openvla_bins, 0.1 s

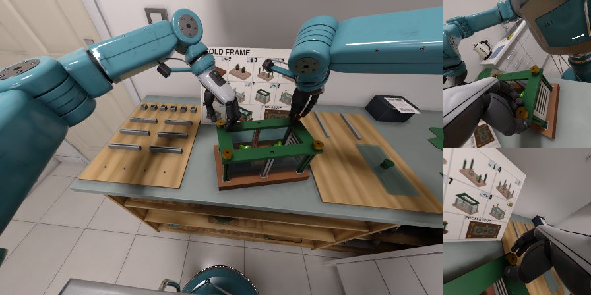R 234 -102 456, 0 66 75, 79 -46 40, 32, tips 15 24 124, 24 70 126, 6 71 126. L -3 -79 438, -1 66 75, -85 -40 34, 31, tips 15 -24 124, 24 -70 125, 7 -70 125. Base. Head 6 49. Camera 1258, 0 -66 -75

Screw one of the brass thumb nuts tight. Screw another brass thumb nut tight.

128 128 128 128 103 99 85 128 128 128 128 128 128 128 128 128 128 128 127 126 102 99 83 128 128 128 128 128 128 128 128 128 128 128 128 128 128
